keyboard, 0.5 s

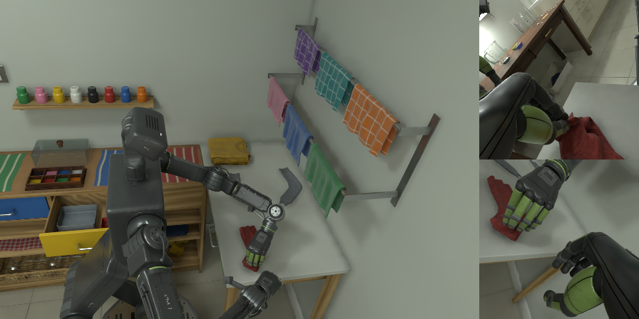R 196 1118 715, 14 97 22, 50 -26 83, 34, tips 15 22 124, 22 71 125, 4 71 125, -13 72 122, -28 74 109. L 154 1168 871, -13 97 -21, 51 25 82, 0, tips 13 -39 125, 18 -51 126, 3 -49 125, -13 -47 121, -28 -49 109. Base. Camera 1383, 6 60 79, 100 -10 0

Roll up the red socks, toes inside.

L> d16 f7 w25 k8 q4 j5
